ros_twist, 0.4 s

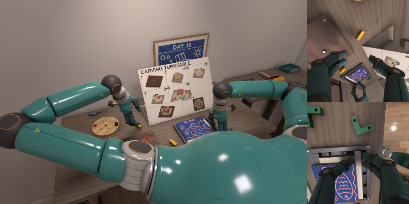R 377 -126 859, 2 -9 -100, -96 -26 0, 18, tips 0 -17 144, 12 17 146, -12 18 146. L 421 248 951, 29 -30 -91, 91 -23 36, 52, tips 0 35 146, 12 -34 146, -12 -35 147. Base. Camera -184 195 1471, 80 -3 -59, -7 -100 -4

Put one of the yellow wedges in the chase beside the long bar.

right_twist: {linear: {x: 0.000, y: 0.000, z: 0.059}, angular: {x: 0.00, y: 0.00, z: 0.00}}
right_gripper: {position: 0.021}
right_thumb: {thumb_x: 0.000, thumb_y: 0.000, thumb_z: 0.000}
right_index: {index_x: 0.000, index_y: 0.003, index_z: 0.000}
right_middle: {middle_x: 0.000, middle_y: 0.000, middle_z: 0.000}
left_twist: {linear: {x: 0.000, y: 0.000, z: 0.000}, angular: {x: 0.00, y: 0.00, z: 0.00}}
left_gripper: {position: 0.052}
left_thumb: {thumb_x: 0.000, thumb_y: 0.000, thumb_z: 0.000}
left_index: {index_x: 0.000, index_y: 0.000, index_z: 0.000}
left_middle: {middle_x: 0.000, middle_y: 0.000, middle_z: 0.000}
cmd_vel: {linear: {x: 0.000, y: 0.000}, angular: {z: 0.000}}
